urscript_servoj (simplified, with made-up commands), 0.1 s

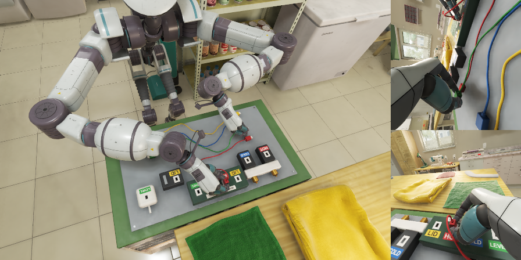R joints 124 37 -88 96 59 -43 89, 896 42 61, 9 64 -76, 100 -7 6, 4, tips 24 41 152, 25 77 155, 9 54 86. L joints 128 48 -92 128 34 -110 51, 703 240 51, 14 68 -72, -99 9 -10, 4, tips 22 -41 153, 24 -77 155, 9 -55 83. Torso joints 287. Base. Camera 1080 -191 840, -48 24 -85, 37 93 5
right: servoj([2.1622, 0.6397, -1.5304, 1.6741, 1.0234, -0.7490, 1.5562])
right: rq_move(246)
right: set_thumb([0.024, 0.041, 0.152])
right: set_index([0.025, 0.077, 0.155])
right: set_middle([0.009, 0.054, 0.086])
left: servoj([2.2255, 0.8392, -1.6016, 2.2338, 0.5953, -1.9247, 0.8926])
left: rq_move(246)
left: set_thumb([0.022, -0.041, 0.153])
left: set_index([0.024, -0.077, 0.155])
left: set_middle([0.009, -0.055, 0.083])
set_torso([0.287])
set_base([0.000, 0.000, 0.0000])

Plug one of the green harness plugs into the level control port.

right: servoj([2.1631, 0.6420, -1.5311, 1.6766, 1.0225, -0.7499, 1.5552])
right: rq_move(219)
right: set_thumb([0.021, 0.031, 0.153])
right: set_index([0.022, 0.084, 0.155])
right: set_middle([0.009, 0.054, 0.092])
left: servoj([2.2320, 0.8472, -1.5358, 2.2592, 0.5369, -1.8572, 0.9966])
left: rq_move(255)
left: set_thumb([0.023, -0.046, 0.152])
left: set_index([0.024, -0.072, 0.154])
left: set_middle([0.009, -0.055, 0.082])
set_torso([0.288])
set_base([0.000, 0.000, -0.0006])
